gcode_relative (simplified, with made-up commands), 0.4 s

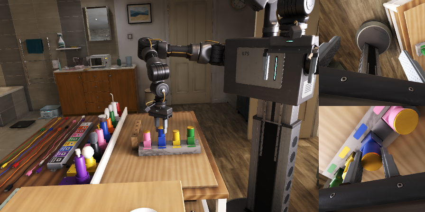R 453 -299 124, 1 0 -100, 25 -97 1, 33. L 377 221 432, 1 0 -100, 23 -97 0, 110. Base. Camera 1113 509 580, -60 -74 -30, -77 64 -5

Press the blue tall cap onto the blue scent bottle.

T1 G91 G1 X0.5 Y0.4 Z11.3 A0.0 B0.0 C0.0 S45.7
